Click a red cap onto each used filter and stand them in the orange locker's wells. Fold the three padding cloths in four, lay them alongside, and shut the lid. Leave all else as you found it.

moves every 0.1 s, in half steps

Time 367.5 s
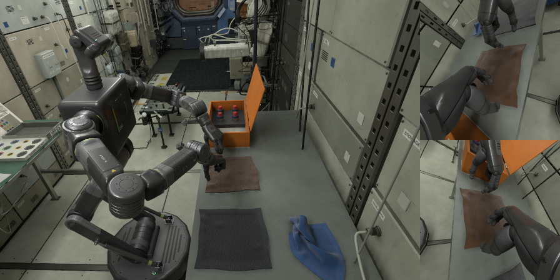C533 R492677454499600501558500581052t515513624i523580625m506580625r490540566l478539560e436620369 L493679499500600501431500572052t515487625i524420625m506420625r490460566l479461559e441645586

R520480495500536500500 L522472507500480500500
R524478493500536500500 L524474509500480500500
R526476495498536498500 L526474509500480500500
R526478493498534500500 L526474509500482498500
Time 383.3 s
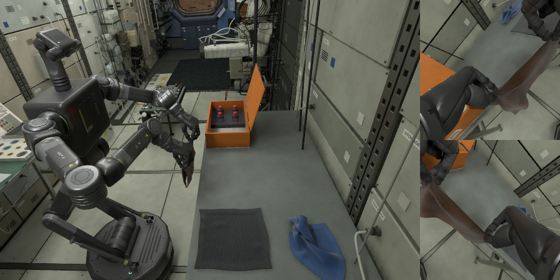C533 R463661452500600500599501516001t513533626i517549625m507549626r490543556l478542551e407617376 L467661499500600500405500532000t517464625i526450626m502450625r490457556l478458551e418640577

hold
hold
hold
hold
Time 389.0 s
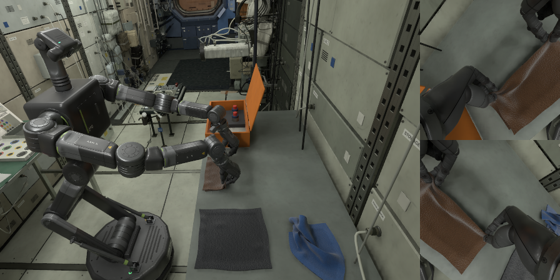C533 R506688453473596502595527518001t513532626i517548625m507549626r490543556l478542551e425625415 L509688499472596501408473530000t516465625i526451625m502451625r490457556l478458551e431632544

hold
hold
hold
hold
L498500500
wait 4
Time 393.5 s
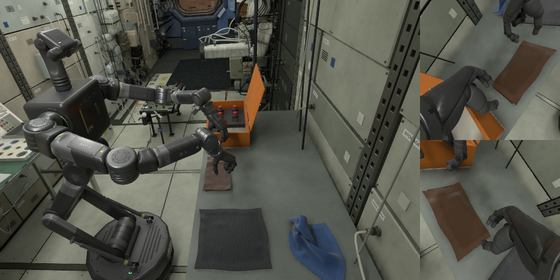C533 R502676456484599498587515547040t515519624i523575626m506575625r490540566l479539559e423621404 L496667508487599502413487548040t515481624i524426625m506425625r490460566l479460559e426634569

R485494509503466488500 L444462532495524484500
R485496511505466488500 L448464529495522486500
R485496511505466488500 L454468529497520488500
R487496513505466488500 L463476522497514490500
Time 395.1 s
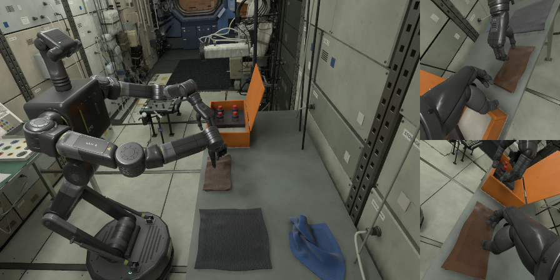C533 R494676473499600500512500599040t515519624i523575626m506575625r490540566l479539559e425625415 L484658515500600500422500562040t515481624i524426625m506425625r490460566l479460559e416635586

R493502514500482500500 L498500498
hold
R496502502500496500500
R498502498
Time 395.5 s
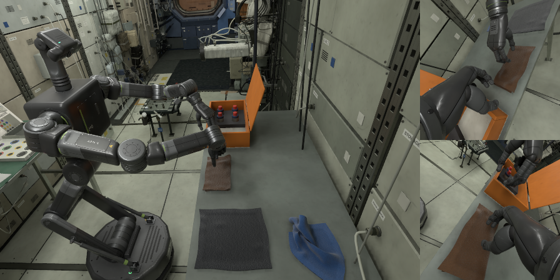C533 R494676475499600500506500600040t515519624i523575626m506575625r490540566l479539559e426624420 L484658515500600500422500562040t515481624i524426625m506425625r490460566l479460559e416635586

hold
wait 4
R498502496 L500500496
hold
hold
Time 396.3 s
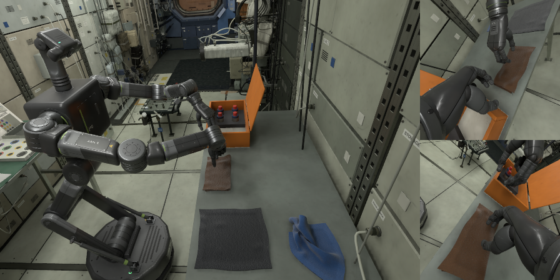C533 R494676474499600500506501600040t515519624i523575626m506575625r490540566l479539559e426624420 L484658515500600500422500562040t515481624i524426625m506425625r490460566l479460559e416635586

hold
R498506500t500497500i500503499m500503500
R498514500t500491500i500508499m500508500
R496522502502500500500i500508500m500508501
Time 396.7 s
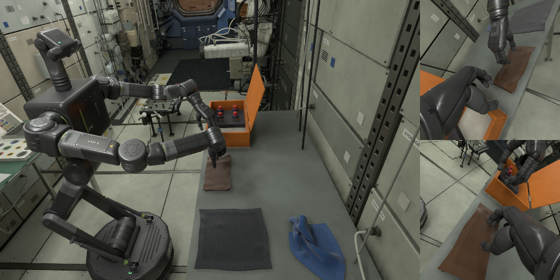C533 R494678474499600500506500600050t515514624i523580625m506580625r490540566l479539559e426625420 L484658515500600500422500562040t515481624i524426625m506425625r490460566l479460559e416635586

R496526502
R496528502504502498500m500502500
R496528502
R496530500
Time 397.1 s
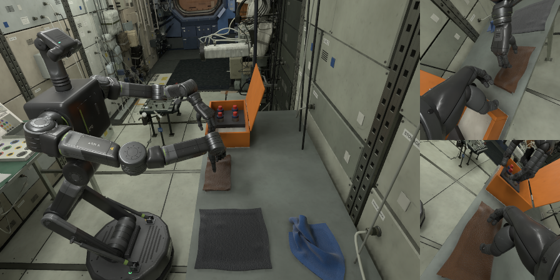C533 R494683475500600501507499600058t515511624i523583626m506583625r490540566l479539559e425628421 L484658515500600500422500562040t515481624i524426625m506425625r490460566l479460559e416635586

R496528502502500500500
R496526502 L498502500
R496520502502500498500
hold
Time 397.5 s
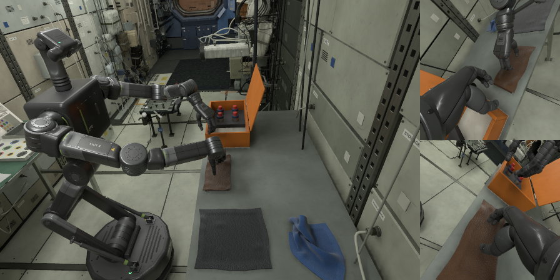C533 R494688476500600502507498600058t515510624i523583626m506583625r490540566l479539559e424630422 L484658515500600500422500562040t515481624i524426625m506425625r490460566l479460559e416635586

R498504498
hold
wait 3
R496502498
R496504498
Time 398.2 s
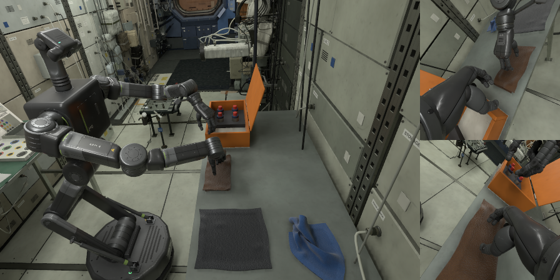C533 R494688476501600503507497600058t515510624i523583626m506583625r490540566l479539559e424631422 L484658515500600500422500562040t515481624i524426625m506425625r490460566l479460559e416635586

R498508498
R498510498
R498510500500500502500
R496510498
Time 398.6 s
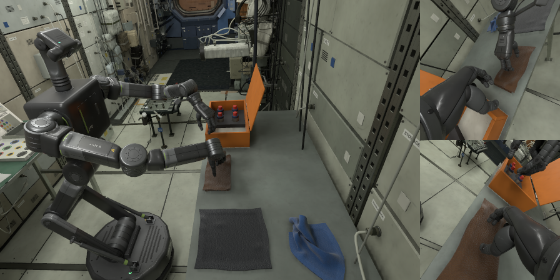C533 R494689476500600502507498600058t515510624i523583626m506583625r490540566l479539559e424631423 L484658515500600500422500562040t515481624i524426625m506425625r490460566l479460559e416635586

R496510500
R498512498
R498512498
R498512498
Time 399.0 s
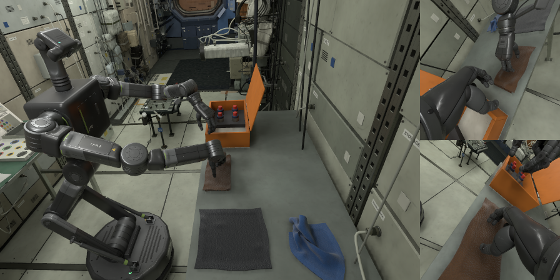C533 R493691476500600503507498600058t515510624i523583626m506583625r490540566l479539559e424632424 L484658515500600500422500562040t515481624i524426625m506425625r490460566l479460559e416635586

R496510498
R496510498
R498510498
R498512498
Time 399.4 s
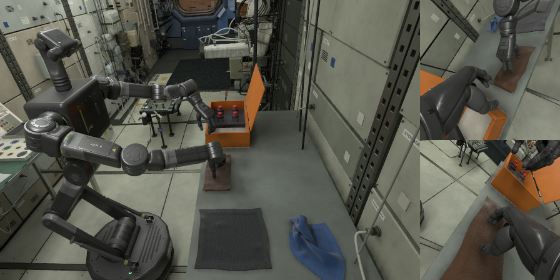C533 R493693476500600502507498600058t515510624i523583626m506583625r490540566l479539559e424632425 L484658515500600500422500562040t515481624i524426625m506425625r490460566l479460559e416635586

R498510500
R498512498
R498500498
Ri500501500
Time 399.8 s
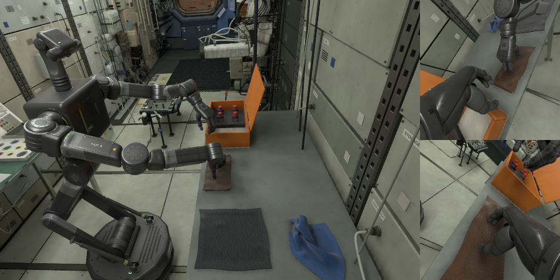C533 R493694476500600502507498600058t515510624i523583626m506583625r490540566l479539559e424632426 L484658515500600500422500562040t515481624i524426625m506425625r490460566l479460559e416635586

Rm500501501
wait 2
Ri501501500
Rm500501500
R498504498t500500501
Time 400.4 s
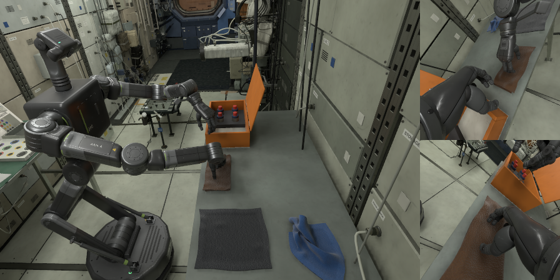C533 R493694476500600502507498600058t515510624i524584626m506583626r490540566l479539559e424633426 L484658515500600500422500562040t515481624i524426625m506425625r490460566l479460559e416635586

R498506500
hold
R496506498
Rm501501500
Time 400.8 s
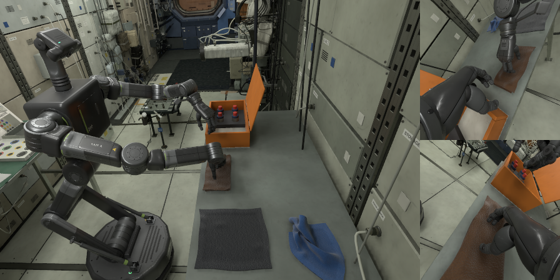C533 R493694476500600502507498600058t515510625i524584626m506583625r490540566l479539559e424633426 L484658515500600500422500562040t515481624i524426625m506425625r490460566l479460559e416635586

R498508498i499499500m500499500
Rt500505499i499497500m500496499r500500499l500501499
Rt500510499i499494500m500494499r500500497l501500497
Rl501501497
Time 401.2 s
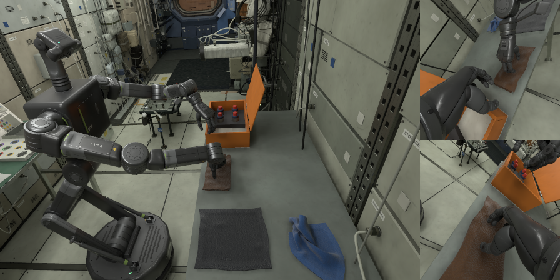C533 R493694476500600502507498600050t515515624i523580626m506579625r490540564l479539557e424632427 L484658515500600500422500562040t515481624i524426625m506425625r490460566l479460559e416635586

Ri500495500m500496500r500500497
Ri500496499m500496500r500500497l500500498
Rt500502500l500500498
Rt500503500i500497500m500497500r500501498l500501498
Rt501508499i500495500m500495500r500501498
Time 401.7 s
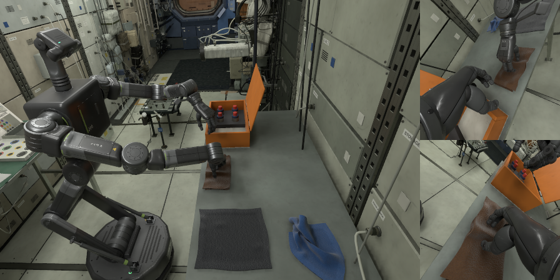C533 R493694476500600502507498600042t515518624i523576625m506575625r490540560l479540554e424632427 L484658515500600500422500562040t515481624i524426625m506425625r490460566l479460559e416635586

Rt501509499i500494500m500495500r500501498l500501498
Rt501509498i500494499m500495499r500501497
R496508498t500507499i500495499m500495499l500501498
Rt500506499i500495499m500495499
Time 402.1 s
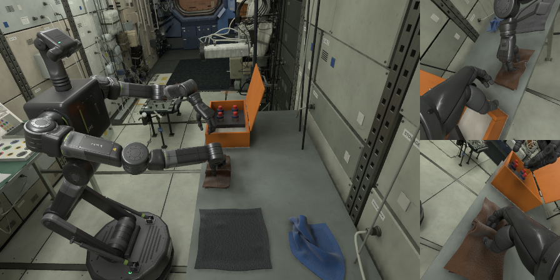C533 R493694476500600503507497600027t516527623i523569624m506569624r490542558l478541552e424633427 L484658515500600500422500562040t515481624i524426625m506425625r490460566l479460559e416635586

Rr499501499l500501499
Rt500504500i500497500m500497500r499501499
R498508496i500497500m500497500
Rt500504499r500501499
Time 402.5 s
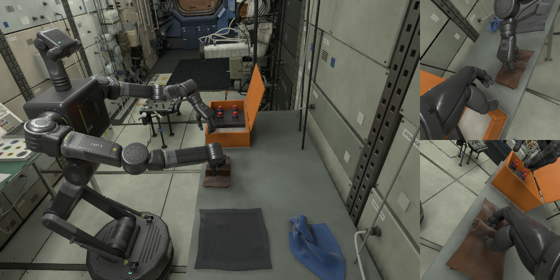C533 R493694476500600503507497600020t516530623i524566624m506565624r490542556l478542551e424633427 L484658515500600500422500562040t515481624i524426625m506425625r490460566l479460559e416635586

Rt500505499i500497500m500497500
Ri499497500m500497500
hold
Rt500504500i500497500m500497500
Ri500497500m500497500
Rt500505499i500496499
Rt500506499i500495499m500496499
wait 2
Rm499496499
Rt501506498i499496499
hold
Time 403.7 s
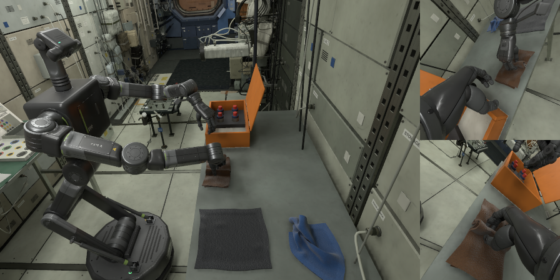C533 R493694476500600503507497600012t515534623i523561624m506561624r490543556l478542551e424633427 L484658515500600500422500562040t515481624i524426625m506425625r490460566l479460559e416635586

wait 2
Rt501511497i499494499m500494499
R498506496t502517494i499491497m500492497
Rt502517494i499491497m500492497
Rt502516494i499491497m500492497
R496508496
hold
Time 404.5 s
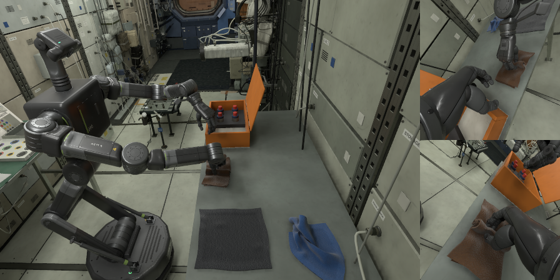C533 R494694476500600503507497600007t516537622i524559624m506559623r490543556l478542551e424633427 L484658515500600500422500562040t515481624i524426625m506425625r490460566l479460559e416635586

Rt502516494i498491497m499492497
Rm499491497
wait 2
R498498496t502517494 L490502501498500496500
R498486496 L478504505493502490500
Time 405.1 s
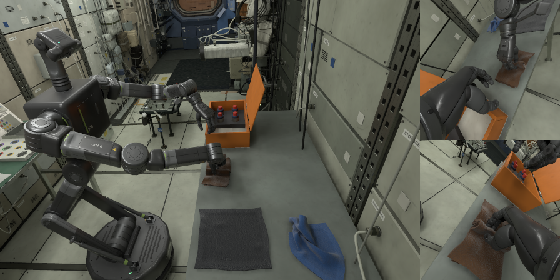C533 R493694476500600503507497600007t515537622i523559624m505558624r490543556l478542551e424633426 L484658515500600500422501562040t515481624i524426625m506425625r490460566l479460559e416635586

R498470496500500500500i499491497 L465506510487502485500
R496456496i499490497m500491496 L455506513483504481500
R494446496500502500500t502517494 L447508515481504477500
R492442493500506500500 L441510518478504475500
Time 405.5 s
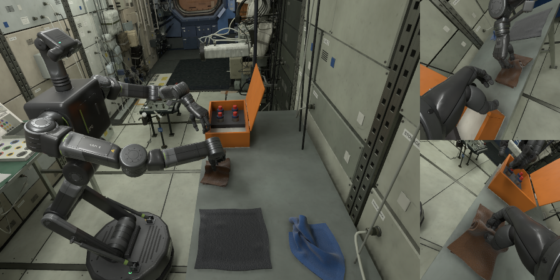C533 R493686476500600503507497600006t516537623i523558625m506558624r490543556l478542551e424631421 L477659518513599489424517563040t515481624i524426625m506425625r490460566l479460559e405639596

R488438493498510500500 L439514518478504473500
R485438491498514500500t502518493i498490496m500491496 L441516516478504473500
R483440489498516500500 L449520511476504473500
R481444487498516500500e495474450 L454524509476504473500
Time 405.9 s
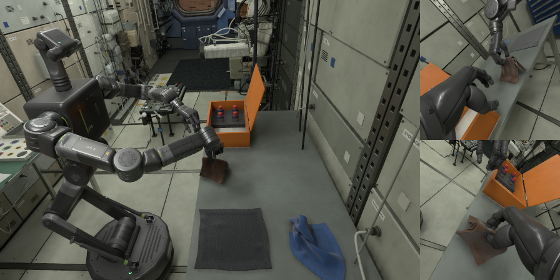C533 R491674474500600501516499599006t515537623i523558625m506558624r490543556l478542551e423628411 L466662521530592474431540560040t515481624i524426625m506426625r490460566l479460559e387640608

R475452488498518500500 L462528504476504473500
R471462490498520502500 L466530502476502473500
R471478490500526502500 L470532500476502475500
R478488493500532500500 L472534498476502475500
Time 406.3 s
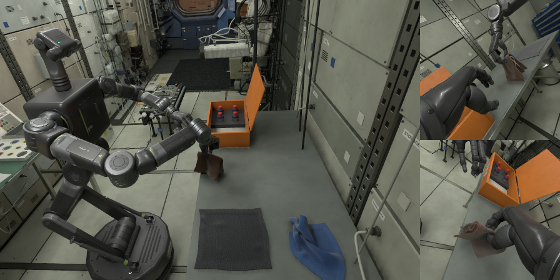C533 R486666473500600500529500596006t515537623i523558625m507558624r490543556l478542551e421625402 L460666521545580459441561553040t515481624i524426625m506426625r490460566l479460559e372644611

R480496493502534500500 L474536498476502473500
R482498495502534500500 L474536498476502473500
R480498493500536500500 L476536498476502473500
R478498493500536500500m499490496 L476536498476502475500
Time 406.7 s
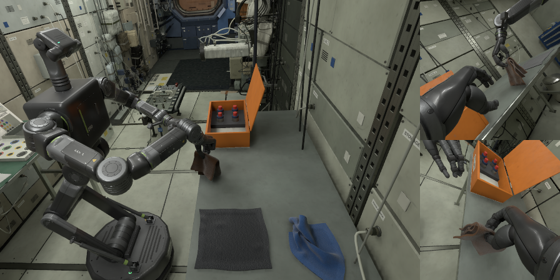C533 R482665472500600500551500586006t514537623i523558624m507558624r490543556l478542551e418625395 L456672521557563447454578543040t515481624i524426625m506426625r490460566l479460559e360652608

R476500494500536500500 L476536496478502475500
R473508492500534500500 L478536495481502479500
R473506492500536500500e489494477 L484530497485502483500
R473506492500536500500i499490497 L488524499489500489500
